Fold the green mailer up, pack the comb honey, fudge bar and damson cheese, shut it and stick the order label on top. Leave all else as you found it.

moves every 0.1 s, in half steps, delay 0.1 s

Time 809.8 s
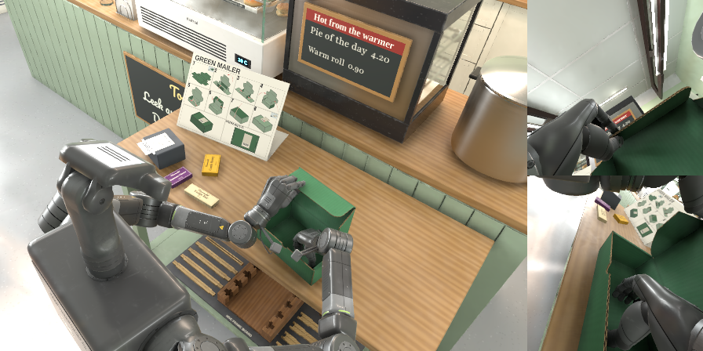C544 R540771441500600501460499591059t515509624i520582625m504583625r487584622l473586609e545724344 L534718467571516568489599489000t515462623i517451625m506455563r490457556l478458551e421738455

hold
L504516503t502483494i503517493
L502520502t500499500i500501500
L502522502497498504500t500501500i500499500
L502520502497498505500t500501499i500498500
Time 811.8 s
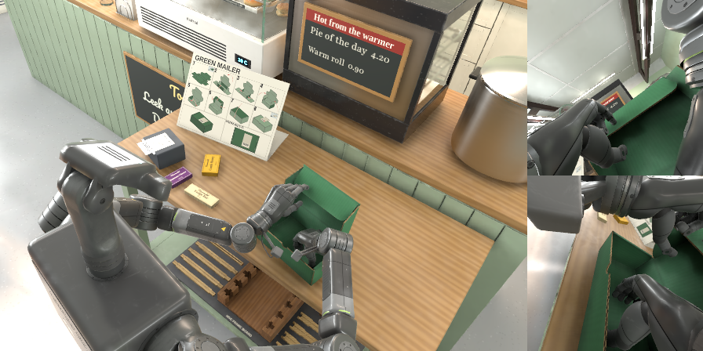C544 R540771441500600501459499591059t515509624i521582625m504583625r487584622l473586609e545724344 L536732468567536565474593475023t515479624i515425625m506457574r490460566l479461559e421739453

L443466448492500509500e470506506
Re501504494 L442478445490500510500i500506499e473506503
L445484448489500512500i500503499e476508497
L464488466i500501500e487506495
L486496487497498504500i500495500e496502497
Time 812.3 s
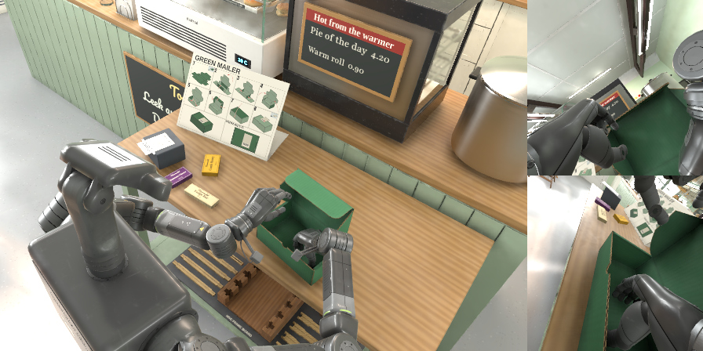C544 R540771441500600501460499591059t515509624i521582625m504583625r487584622l473586609e545723343 L522726455564546561467589468018t515479624i516435625m507457574r490460566l479461560e414741454

L500500500i500494501
hold
Li499497500
hold
hold
L502500500
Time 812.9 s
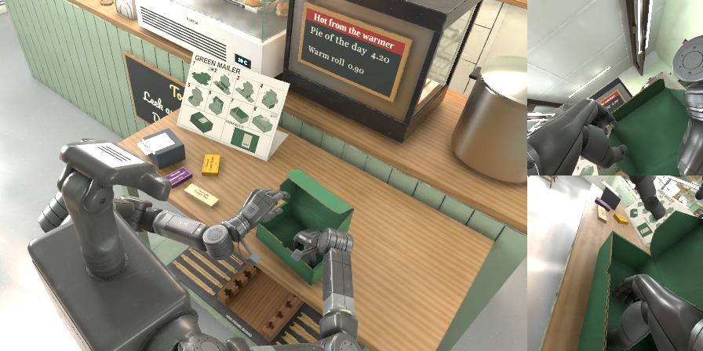C544 R540771441500600501460499591059t515509624i521582625m504583625r487584622l473586609e545723343 L521726455563547562466588467021t515479624i515428625m506457574r490460566l479461560e413741454

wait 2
R499494494t500500501 L477500485
R499464494i500502501m500501501r500501500l500501500 L453500468
R499436496i500502500m500502500r500502500l500502500 L437500459
R496422497t500499500i500502500m500502500l500502500 L439496461e463508492
R497422495 L459498473e476504497
